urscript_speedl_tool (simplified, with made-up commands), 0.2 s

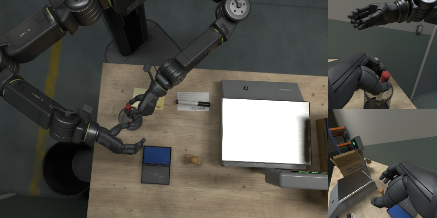R -80 782 50, 77 53 35, 48 -14 -86, 43, tips 12 12 105, 18 67 105, 3 67 105, -11 68 102, -23 69 92. L -123 906 143, -80 59 -11, 6 26 96, 13, tips 12 -25 104, 20 -48 105, 5 -53 105, -8 -36 47, -18 -35 42. Camera 1052, 0 99 16, 100 0 0

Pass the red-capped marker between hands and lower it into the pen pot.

right: speedl(in_tool([0.000, 0.000, 0.000, 0.00, 0.00, 0.00]), a=5)
right: rq_move(118)
right: set_thumb([0.000, 0.000, 0.000])
right: set_index([0.000, 0.000, 0.000])
right: set_middle([0.000, 0.000, 0.000])
right: set_ring([0.000, 0.000, 0.000])
right: set_little([0.000, 0.000, 0.000])
left: speedl(in_tool([-0.037, 0.021, 0.029, 0.00, 0.00, 0.00]), a=5)
left: rq_move(255)
left: set_thumb([0.000, 0.000, 0.000])
left: set_index([0.000, 0.000, 0.000])
left: set_middle([0.000, 0.000, 0.000])
left: set_ring([0.000, 0.000, 0.000])
left: set_little([0.000, 0.000, 0.000])
